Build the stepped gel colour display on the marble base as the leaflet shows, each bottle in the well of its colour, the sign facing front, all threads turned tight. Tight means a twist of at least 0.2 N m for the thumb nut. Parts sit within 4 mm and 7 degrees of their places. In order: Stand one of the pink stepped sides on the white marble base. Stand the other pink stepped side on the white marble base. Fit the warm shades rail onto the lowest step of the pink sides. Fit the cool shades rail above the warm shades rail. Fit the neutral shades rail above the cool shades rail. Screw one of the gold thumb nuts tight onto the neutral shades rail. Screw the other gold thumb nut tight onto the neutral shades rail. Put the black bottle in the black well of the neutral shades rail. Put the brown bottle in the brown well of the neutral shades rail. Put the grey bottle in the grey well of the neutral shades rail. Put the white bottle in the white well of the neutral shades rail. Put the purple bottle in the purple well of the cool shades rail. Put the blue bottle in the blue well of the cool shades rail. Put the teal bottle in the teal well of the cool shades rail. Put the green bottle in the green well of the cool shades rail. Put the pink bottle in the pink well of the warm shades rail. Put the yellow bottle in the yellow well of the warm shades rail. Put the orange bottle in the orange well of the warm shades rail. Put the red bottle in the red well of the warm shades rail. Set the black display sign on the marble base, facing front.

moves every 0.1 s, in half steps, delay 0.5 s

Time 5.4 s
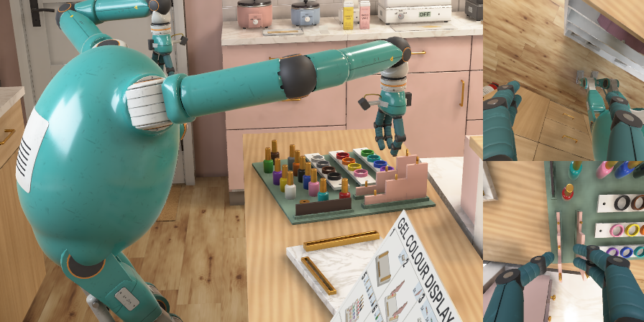C520 R586646670499600504476495597031t500475645i512524646m488524646e526590624 L437632798500600500544500410126t500575645i512426647m488426647e366585818

R496500477500504500500 B500500509
R496500468500506500500 B500500513
R493500460500506500500 B500500516
R495500455501508502500 B500500519
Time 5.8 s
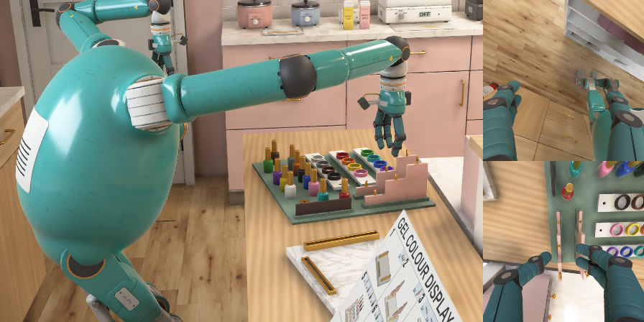C520 R586646671500600504476496597036t500473645i512526646m488526646e526590624 L437632799500600500544500410126t500575645i512426647m488426647e366585818

R494500453501508502500 B500500520
R492502454500508500500 B500500520
R493500456500508500500 B500500518
R495500464500506500500 B500500516
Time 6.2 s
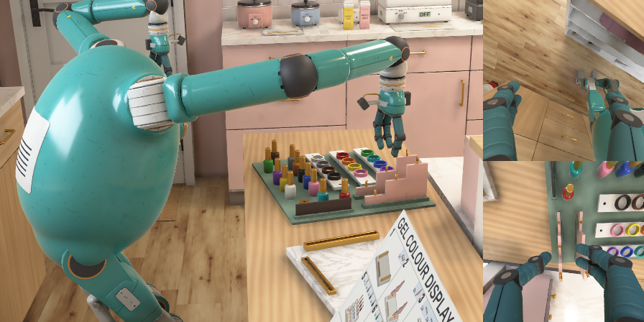C520 R586646670500600504477496597036t500473645i512526646m488526646e527589623 L434632799500600500546500411126t500575645i512426647m488426647e363585817

R498500471500504500500 B500500513
R499500482 B500500508
R500500491 B500500503
hold
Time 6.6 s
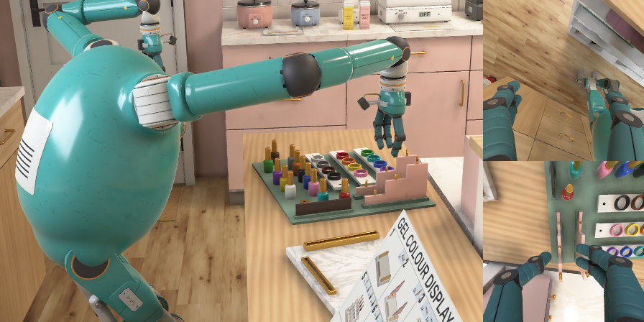C520 R586646670499600504477496597036t500473645i512526646m488526646e528588621 L428632800500600500551500414126t500575645i512426647m488426647e356585814

hold
hold
R502510499
R505520497500502500500
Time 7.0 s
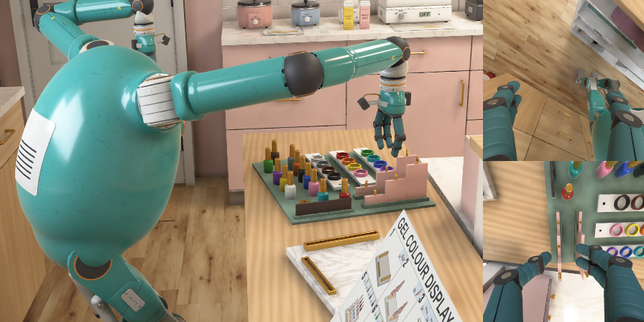C520 R586646671499600504476496597036t500473645i512526646m488526646e529588620 L424632800501600500554500416126t500575645i512426647m488426647e351585812

R509534495498504501500
R511544496498504501500
R511550496
R510550497500502500500
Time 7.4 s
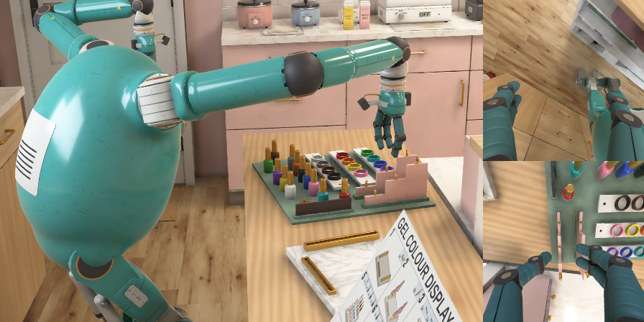C520 R586646670499600504476496597036t500473645i512526646m488526646e529587620 L424632800500600500554500416126t500575645i512426647m488426647e351585812

R505550497
R502548499500502500500
R500538500
R499526498
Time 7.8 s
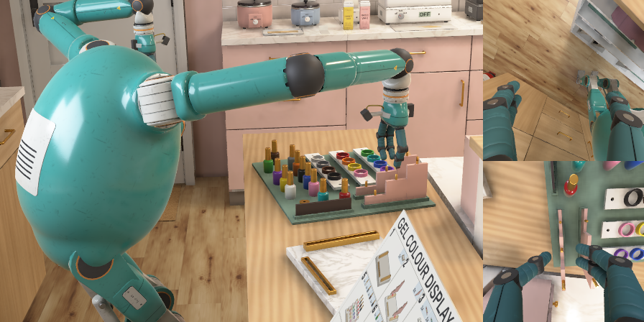C520 R588654670499600503478496598036t500473645i512526646m488526646e530589622 L424632800500600500554500416126t500575645i512426647m488426647e351585812

R499514498
hold
hold
hold
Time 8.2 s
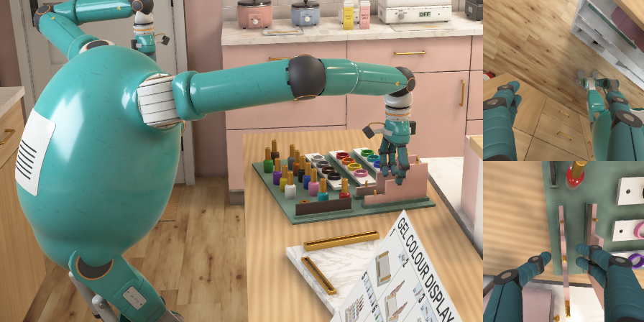C520 R589665669499600503479497598036t500473645i512526646m488526646e531590624 L424632800500600500554500416126t500575645i512426647m488426647e351585812

Rt500505500i500496500m500496500
hold
Rt500505500i500496500m500496500
Rt500505500i500496500m500496500
Rt500505500i500496500m500496500
Rt500505500i500496500m500496500
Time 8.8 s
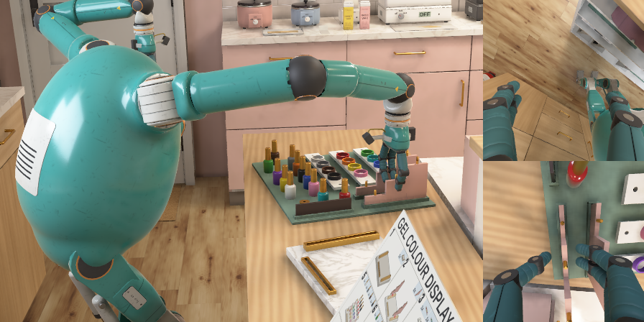C520 R589667669499600503479497598036t500473645i512526646m488526646e531591625 L424632800500600500554500416126t500575645i512426647m488426647e351585812

Rt500505500i500496500m500496500
Rt500505500i500496500m500496500
Rt500505500i500496500m500496500
Rt500505500i500496500m500496500
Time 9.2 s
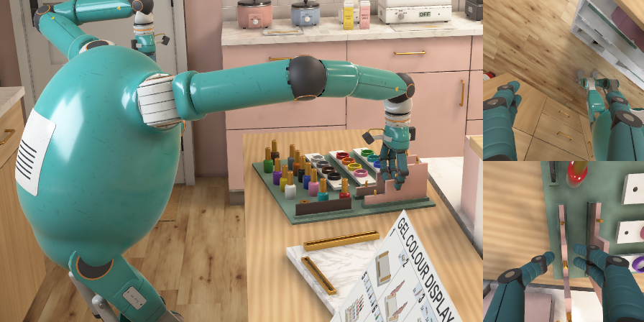C520 R589667669499600503479497598027t500478645i512522646m488522646e531591624 L424632800500600500554500416126t500575645i512426647m488426647e351585812

Rt500505500i500496500m500496500
Rt500505500i500496500m500496500
Rt500505500i500496500m500496500
Rt500499500i500499500m500501500
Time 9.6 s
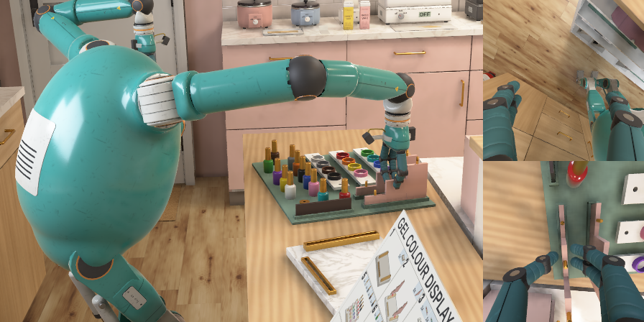C520 R589667669499600503479497598016t500485645i512517646m488517646e531591624 L424632800500600500554500416126t500575645i512426647m488426647e351585812

Rt500508496i500495498m500495498
Rt500516492i500488495m500488495
Rt500522488i500484493m500483493
Ri500484493
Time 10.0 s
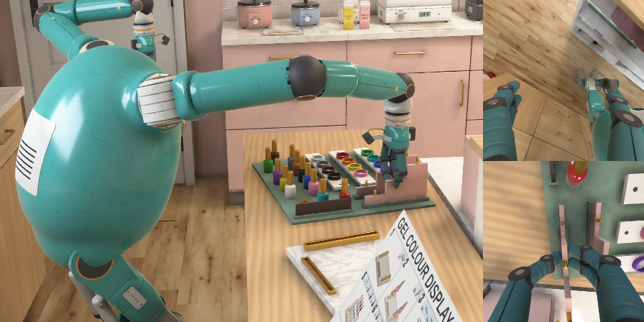C520 R589667669499600503479497598006t500490646i512513646m488513646e531591624 L424632800500600500554500416126t500575645i512426647m488426647e351585812

Ri500483493m500483493
hold
hold
R501488502e498486504
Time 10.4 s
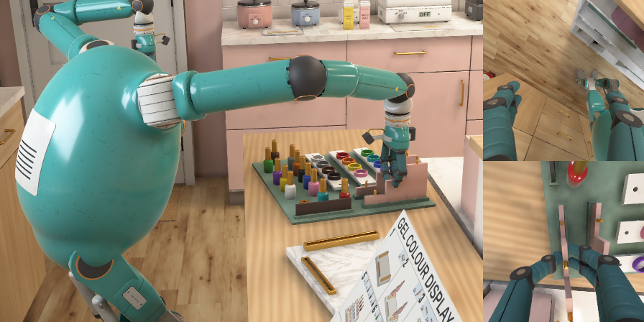C520 R589667669499600503479497598003t500492645i512512646m488512646e531591624 L424632800500600500554500416126t500575645i512426647m488426647e351585812

R500472500e495474503
R498450488e491466492
R493436467e483462478 Le499496498
R485440430e470466443
R476456397
R474472374500498500500
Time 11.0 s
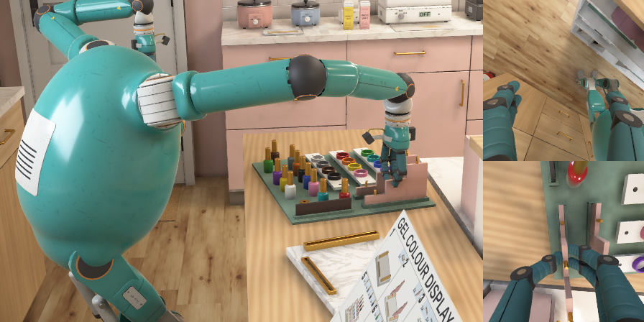C520 R589667669499600503479497598002t500493645i512512646m488512646e531590625 L424632800500600500554500416126t500575645i512426647m488426647e351585812

R473492368
R470500367500496500500
R470502367
R472502366500496500500
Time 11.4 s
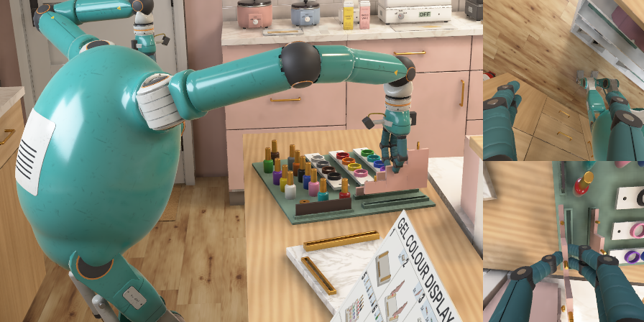C520 R588655662499600503479497598002t500493645i512512646m488512646e527582619 L424632800500600500554500416126t500575645i512426647m488426647e351584811

R473502368
R473502368498496501500
R473500368497496499500e449520455
R473500368499496498500e453516462
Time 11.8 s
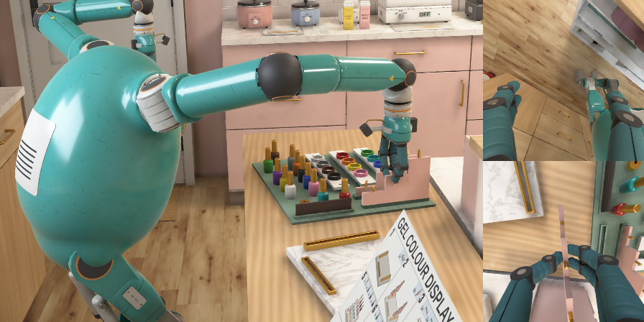C520 R582652634499600504478496597002t500493645i512512646m488512646e516584598 L424632800500600500554500416126t500575645i512426647m488426647e351584811

R471502365e460514470
R472504366500498500500e469512478
R472504371498498501500
R477504382497498499500
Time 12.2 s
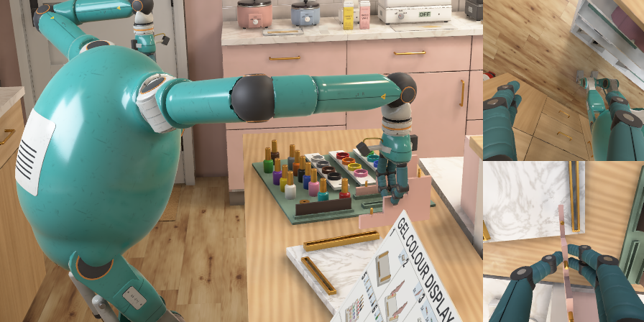C520 R576653605499600504475496597002t500493645i512512646m488512646e504590583 L424632800500600500554500416126t500575645i512426647m488426647e351584811

R480508401497498499500
R487516436
R495522471
R500516491
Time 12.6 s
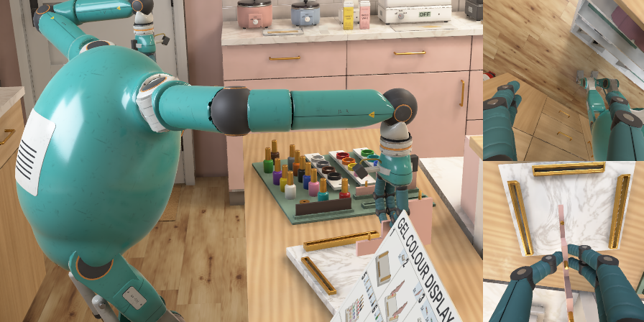C520 R569653576499600505473495596002t500493645i512512646m488512646e495594576 L424632800500600500554500416126t500575645i512426647m488426647e351584811

hold
hold
hold
hold
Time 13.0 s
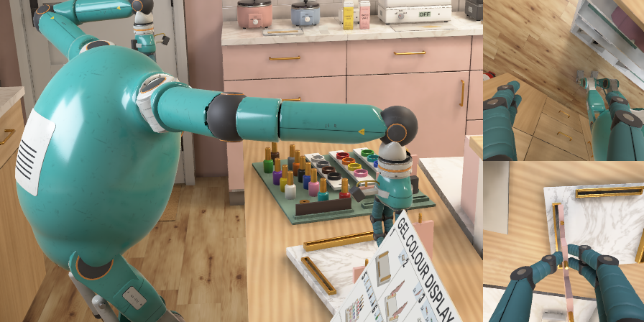C520 R565655555499600504472495596002t500493645i512512646m488512646e494596575 L424632800500600500554500416126t500575645i512426647m488426647e351584811

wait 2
R500502500503500498500
R501506497509502492500
R501508493510502490500
R500508496508502493500
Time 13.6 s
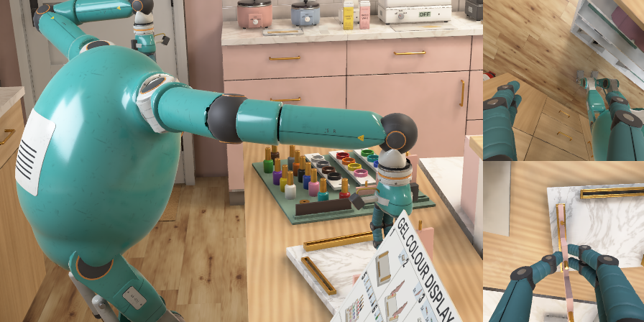C520 R565657554499600504472496596002t500493645i512512646m488512646e494596575 L424632800500600500554500416126t500575645i512426647m488426647e351584811

R500508500
R498508501t500519490i500483492m500483492
R497510499
R495510499498500501500
R492508498499500503500
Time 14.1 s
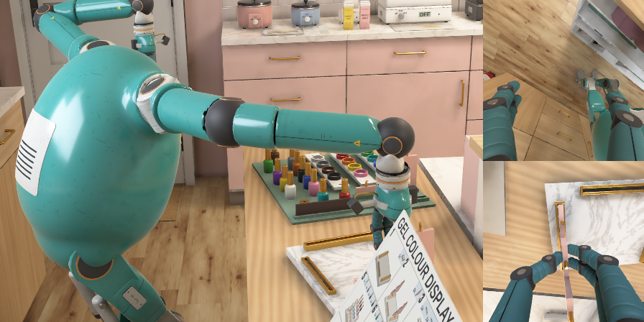C520 R565659553503600509472493596002t500493645i512512646m488512646e493598574 L424632800500600500554500416126t500575645i512426647m488426647e351584811

R494510497499500505500
R502512499499500505500
R505512501499500505500
R505510501
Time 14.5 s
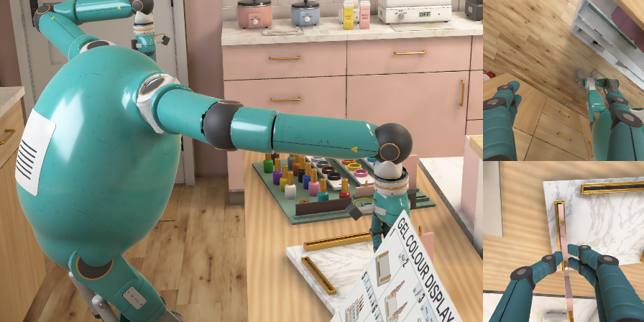C520 R565660553504599510473492596002t500492645i512511646m488512646e492599574 L424632800500600500554500416126t500575645i512426647m488426647e351584811

R503506501499500503500
R501506502e507492505
hold
hold
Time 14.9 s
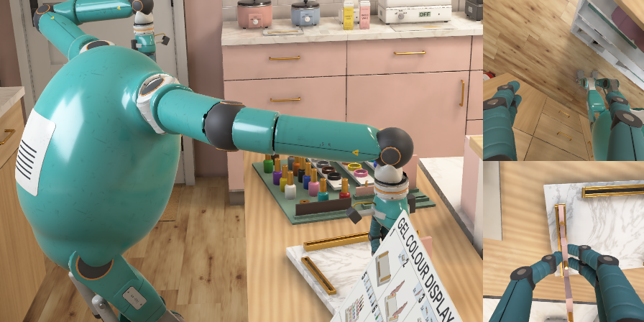C520 R564663553501600509473492596002t500492645i512511646m488512646e493600574 L424632800500600500554500416126t500575645i512426647m488426647e351584811

hold
R502504499t500517491i500485493m500485493
Rt500508496i500493497m500493497
R500504500t500499500i500501500m500501500
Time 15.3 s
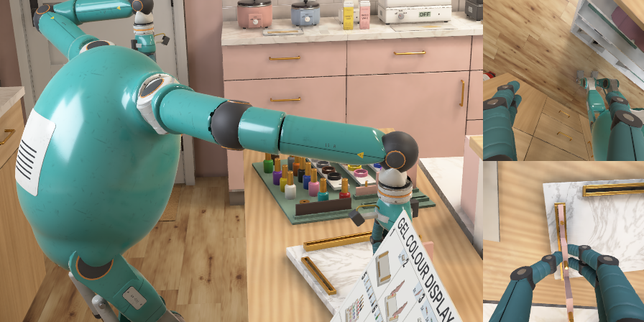C520 R564664553499600508473492596002t500492645i512511646m488512646e496599576 L424632800500600500554500416126t500575645i512426647m488426647e351584811

Rt500498500i500502500m500502500
R500502500t500497500i500503500m500503500
R500498500t500496500i500503500m500503500
R500488500t500487500i500509500m500509500
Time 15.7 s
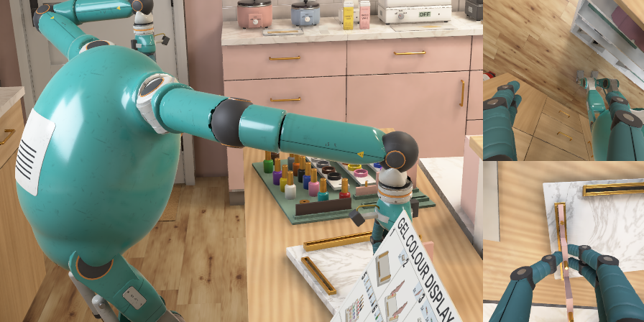C520 R565664553499600508473492596002t500492645i512511646m488512646e496599576 L423632800500600500554500416126t500575645i512426647m488426647e351584811

R500476500t500483500i500513500m500513500
R499454505i500510500m500510500
R496438516
R487438554
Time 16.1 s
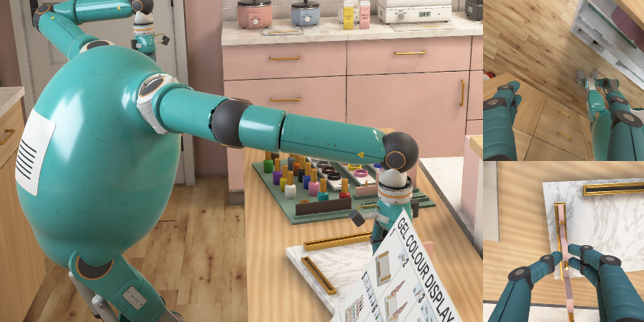C520 R565664553499600508473492596008t500489645i512514646m488515646e496599576 L424632800500600500554500416126t500575645i512426647m488426647e351584811

R479448592
R487464615499502498500e467508482
R502480625
R523488630500502500500
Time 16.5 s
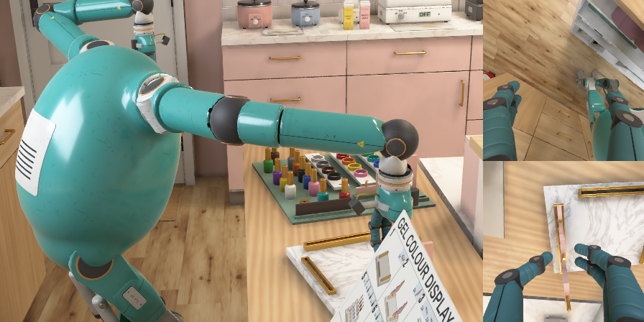C520 R564657554499600508473492596035t500473645i512525646m488526646e495597576 L424632800500600500554500416126t500575645i512426647m488426647e351584811

R537488629499502503500
R544488627
R546490621501502502500
R542490607
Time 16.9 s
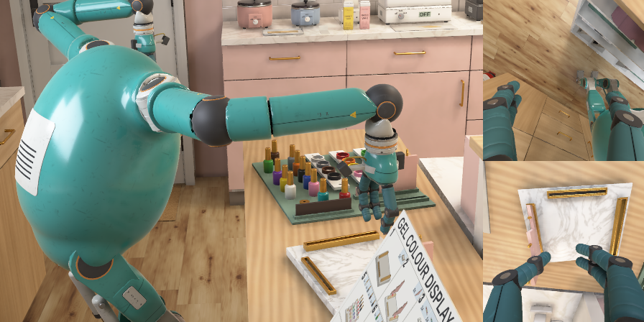C520 R562647574500600507474493596037t500472645i512526646m488527646e487596572 L423632800500600500554500416126t500575645i512426647m488426647e351584811

R539492588
R525498560
R514502533
R505502513
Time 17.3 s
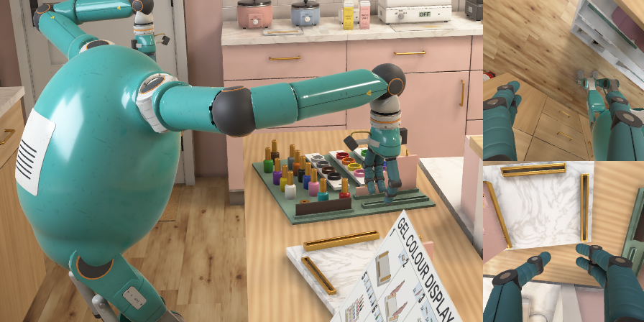C520 R570645601499600506475494597037t500472645i512526646m488527646e496594577 L424632800500600500554500416126t500575645i512426647m488426647e351584811

hold
R500500500
hold
hold
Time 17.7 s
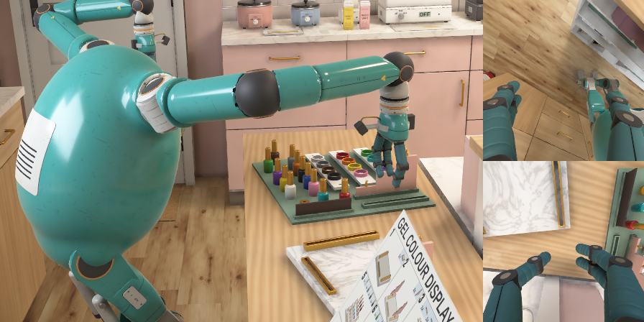C520 R577644618499600506476494597037t500472645i512526646m488527646e507588586 L424632801500600500554500416126t500575645i512426647m488426647e351584811

hold
R500502500
hold
R499502503
R500502504
R500504504
R500504504
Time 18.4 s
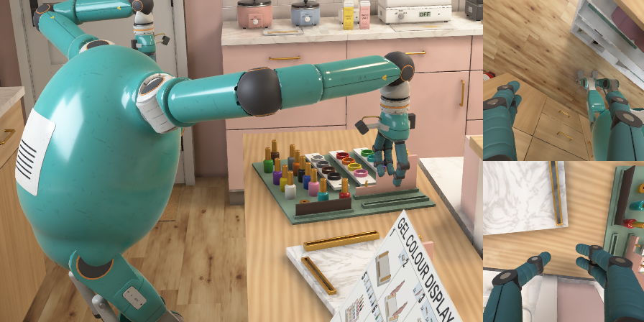C520 R577644619499600506476494597037t500472645i512526646m488527646e508588587 L424632800500600500554500416126t500575645i512426647m488426647e351584811

R500504504
R500504504e505506501
R501506506e504510500
R502506508e505508501
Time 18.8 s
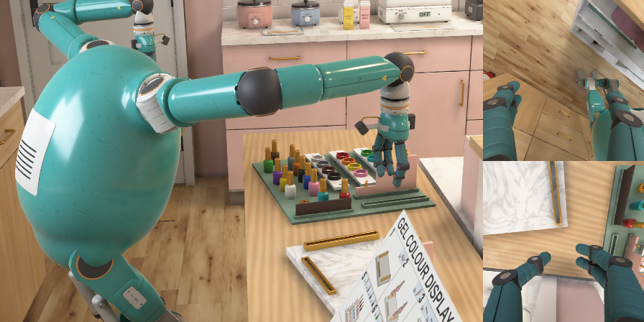C520 R577644619499600506476494597037t500472645i512526646m488527646e508587587 L424632800500600500554500416126t500575645i512426647m488426647e351584811

R502506508501500502500e506504503
R502506508e506504503
R503504510500498500500e506504503
R502506508e504504502
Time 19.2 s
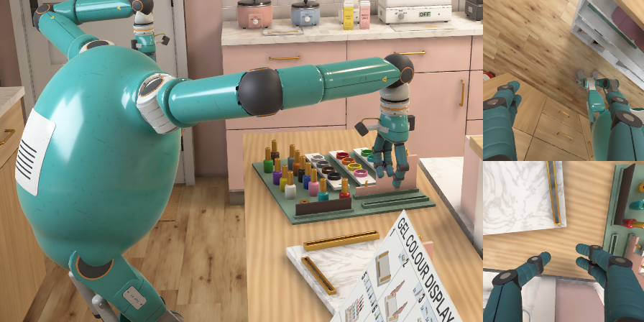C520 R577645620499600506476494597037t500472645i512526646m488527646e509588588 L424632800500600500554500416126t500575645i512426647m488426647e351584811

R501506511e506506503
R501504511e506504503
R504504511e507502505
R504504511e507502505
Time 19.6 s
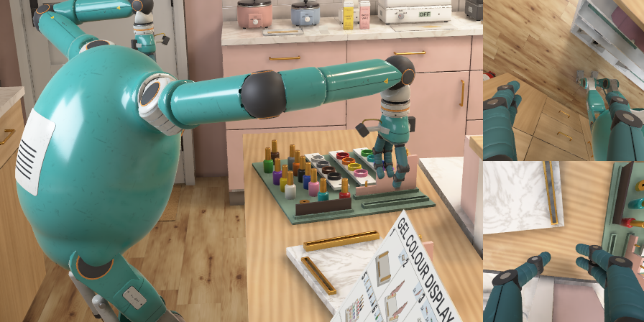C520 R578646622498600507476493597037t500472645i512526646m488527646e510589588 L424632800500600500554500416126t500575645i512426647m488426647e351584811

R502504512e507504505
R502502512500498500500e507502505
R504502511e508500507
R504500511e508498507
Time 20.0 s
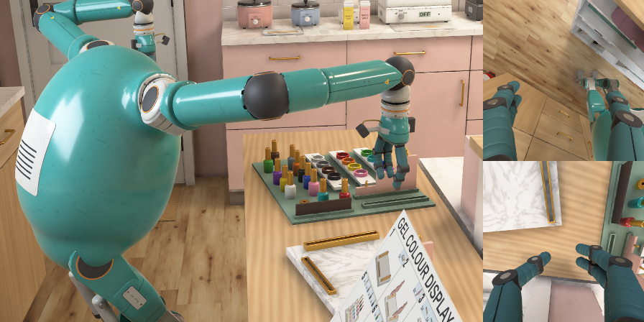C520 R578648624499600506475494597037t500472645i512526646m488527646e511590589 L424632800500600500554500416126t500575645i512426647m488426647e351584811

R504502511e507502505
R504500511e507502505
R504498511e506498506
R503498510e506496506
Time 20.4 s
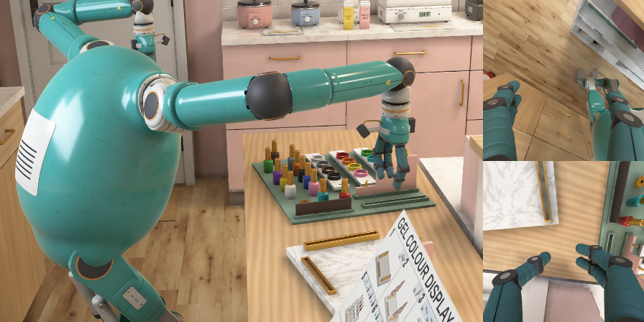C520 R579648627498600506474494596037t500472645i512526646m488527646e513590590 L424632800500600500554500416126t500575645i512426647m488426647e351584811

R503496510e506494506
R503496510499500498500e506494506
R502498508e506496506
R502496508e506496506
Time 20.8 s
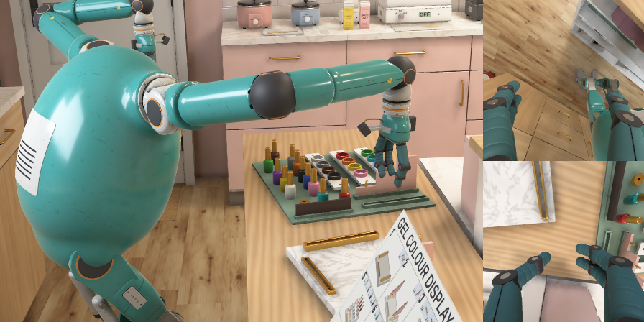C520 R580648629498600506474494596037t500472645i512526646m488527646e514590591 L424632800500600500554500416126t500575645i512426647m488426647e351584811

R502494508500502500500e506494506
R501496506e502494503
R501494506e502494503
R501496506e502494503
